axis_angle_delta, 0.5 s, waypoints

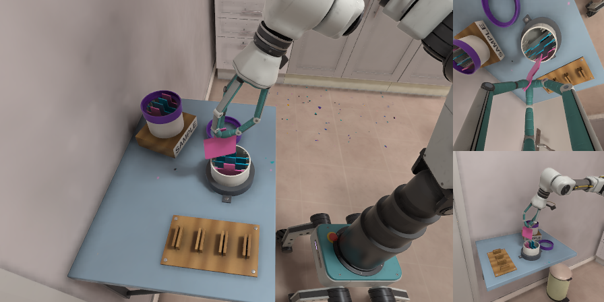R 549 -54 207, 40 10 -91, -26 97 -1, 0, tips 0 -6 200, 5 5 199, -4 5 199. Base. Camera 541 329 623, -1 -62 -79, -100 0 1

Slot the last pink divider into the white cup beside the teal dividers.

position: -2.8 -4.8 -2.9; rotation: -0.01 -0.01 -1.00 21.5; gripper: 0.5; thumb: 0.0 1.3 -0.5; index: -1.3 -0.9 -0.6; middle: 1.2 -1.0 -0.6
